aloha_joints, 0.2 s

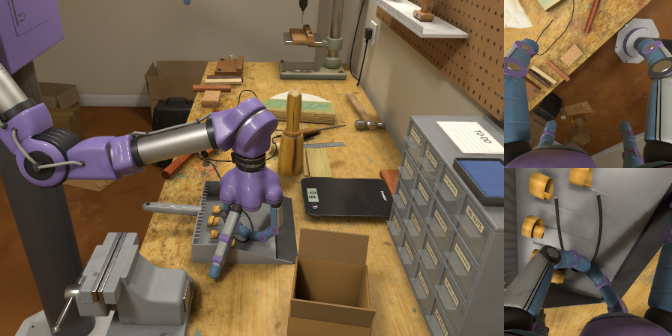R joints 25 11 80 59 -133 77, 617 -345 806, 0 0 -100, 87 -50 0, 0, tips 0 -8 164, 146 0 157, 0 9 164, -146 0 157. L joints -1 137 118 156 -81 133, 444 406 1199, 0 0 -100, 0 -100 0, 195, tips 0 110 179, 110 0 179, 0 -110 179, -110 0 179. Camera 589 -1101 1411, 3 87 -50, 100 -3 1
[-0.024, 2.394, 2.055, 2.730, -1.420, 2.323, 1.00, 0.000, 0.110, 0.179, 0.110, 0.000, 0.179, 0.000, -0.110, 0.179, -0.110, 0.000, 0.179, 0.434, 0.185, 1.403, 1.028, -2.324, 1.344, 0.00, 0.000, -0.008, 0.164, 0.146, 0.000, 0.157, 0.000, 0.009, 0.164, -0.146, 0.000, 0.157]

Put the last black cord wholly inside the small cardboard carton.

[-0.025, 2.396, 2.054, 2.731, -1.419, 2.322, 1.00, 0.000, 0.110, 0.179, 0.110, 0.000, 0.179, 0.000, -0.110, 0.179, -0.110, 0.000, 0.179, 0.433, 0.184, 1.402, 1.028, -2.324, 1.345, 0.00, 0.000, -0.004, 0.161, 0.140, 0.000, 0.163, 0.000, 0.004, 0.160, -0.139, 0.000, 0.163]
